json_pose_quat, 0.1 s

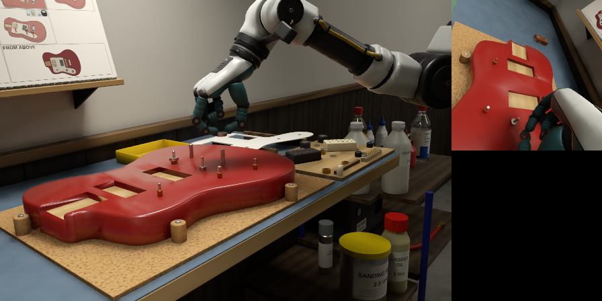R 588 -236 105, -1 0 -100, 99 11 -1, 5, tips 18 32 107, 18 59 108, 6 45 63, -10 43 56, -22 42 51. Base. Camera 736 479 258, -21 -95 -24, -97 22 -4
{"arm": {"position": [0.588, -0.236, 0.105], "rotation": [0.003, -0.666, -0.746, 0.005], "gripper": 0.005, "thumb": [0.018, 0.032, 0.107], "index": [0.018, 0.059, 0.108], "middle": [0.006, 0.045, 0.063], "ring": [-0.010, 0.043, 0.056], "little": [-0.022, 0.042, 0.051]}, "base": [0.000, 0.000, 0.000]}

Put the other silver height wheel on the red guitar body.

{"arm": {"position": [0.617, -0.230, 0.097], "rotation": [0.001, -0.672, -0.740, 0.002], "gripper": 0.000, "thumb": [0.018, 0.036, 0.104], "index": [0.019, 0.054, 0.105]}}
